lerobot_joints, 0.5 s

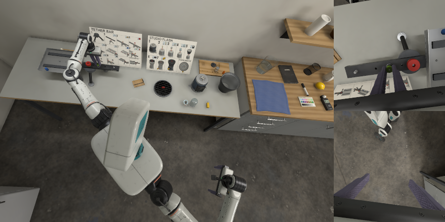R joints 121 90 -101 117 -81 107 -87, 328 -431 254, 0 0 -100, 90 43 0, 128. L joints 21 92 -23 48 93 -89 3, 276 767 159, 1 0 -100, -71 70 -1, 18. Torso joints 388. Base. Camera 72 -105 1218, 32 18 -93, 74 -66 12
{"right_j1.pos": 120.9, "right_j2.pos": 90.0, "right_j3.pos": -101.1, "right_j4.pos": 117.4, "right_j5.pos": -80.6, "right_j6.pos": 107.4, "right_j7.pos": -86.6, "right_grip.pos": 100, "left_j1.pos": 21.1, "left_j2.pos": 91.7, "left_j3.pos": -23.3, "left_j4.pos": 48.4, "left_j5.pos": 93.0, "left_j6.pos": -89.3, "left_j7.pos": 3.0, "left_grip.pos": 14, "t1.pos": 388.1, "forward.pos": 0.0, "left.pos": 0.0, "turn_left.pos": 0.0}

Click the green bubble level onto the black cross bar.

{"right_j1.pos": 120.9, "right_j2.pos": 89.9, "right_j3.pos": -101.1, "right_j4.pos": 117.4, "right_j5.pos": -80.6, "right_j6.pos": 107.5, "right_j7.pos": -86.5, "right_grip.pos": 100, "left_j1.pos": 20.7, "left_j2.pos": 91.1, "left_j3.pos": -23.4, "left_j4.pos": 48.3, "left_j5.pos": 92.3, "left_j6.pos": -88.8, "left_j7.pos": 3.2, "left_grip.pos": 0, "t1.pos": 388.1, "forward.pos": 0.2, "left.pos": -0.1, "turn_left.pos": 0.0}
